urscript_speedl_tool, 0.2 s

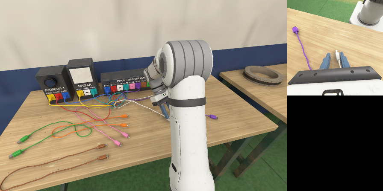R 132 499 488, 40 78 -48, -77 0 -64, 31. Base. Head -12 38. Camera 530, 0 61 79, 100 0 0

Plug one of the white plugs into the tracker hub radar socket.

speedl(in_tool([0.000, -0.019, 0.000, 0.00, 0.00, 0.00]), a=5)
rq_move(184)
set_base([0.000, 0.000, 0.00])
set_head([0.00, 0.00])
